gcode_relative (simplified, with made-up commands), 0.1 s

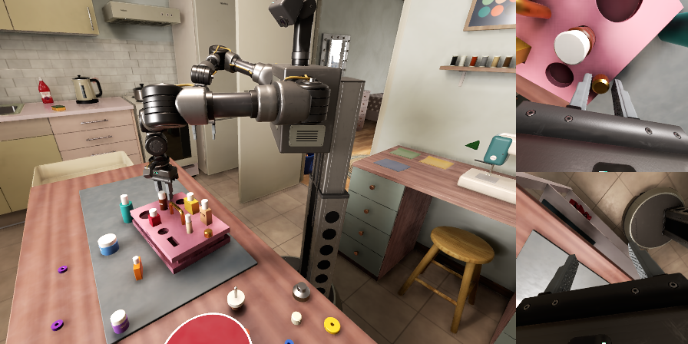R 448 -240 1042, 0 0 -100, -100 0 0, 80. L 552 126 925, 0 0 -100, 92 -38 0, 33. Base. Camera 249 952 1413, -5 -90 -43, -100 5 2

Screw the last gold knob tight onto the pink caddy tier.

T2 G91 G1 X-0.4 Y0.0 Z-0.1 A0.0 B-0.1 C12.6 S32.9
